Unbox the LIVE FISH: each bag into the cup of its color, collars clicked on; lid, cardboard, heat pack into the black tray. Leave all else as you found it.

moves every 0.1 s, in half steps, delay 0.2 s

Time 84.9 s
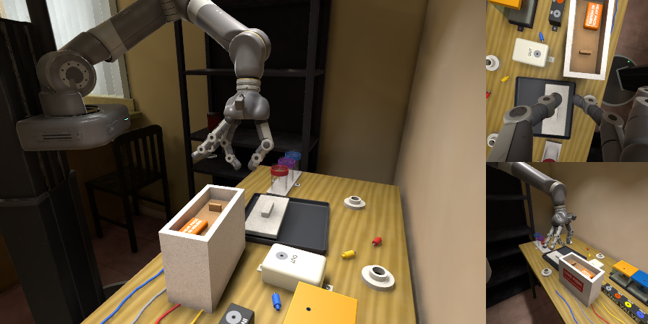C520 R501561418493597476405501531018t500478676i530623659m500520678r470623658e443455502

R475492461510566493500
R475494461507566493500
R473494463507568493500
R473494463506568491500
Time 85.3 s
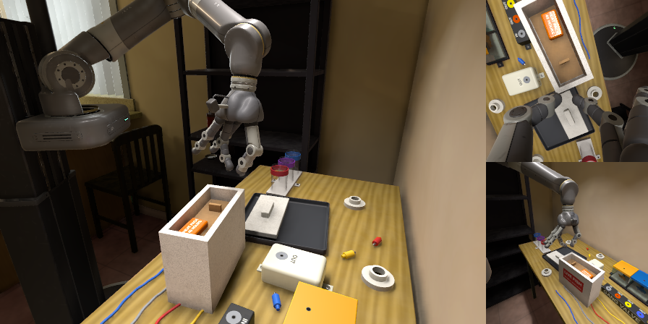C520 R495559410488599489433501574018t500478676i530623659m500520678r470623658e449453493

R473494463505566490500
R473494465502564489500
R474494467501562490500
R478496469502556492500
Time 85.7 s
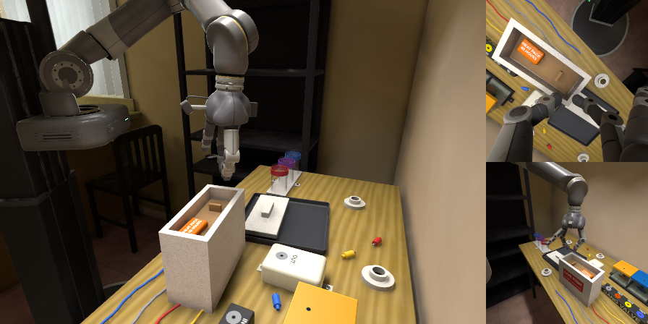C520 R489558402492600498479500598018t500478676i530623659m500520678r470623658e451451484

R481500474500548493500
R484504479498538494500
R488508486499526496500
R495506492499514498500
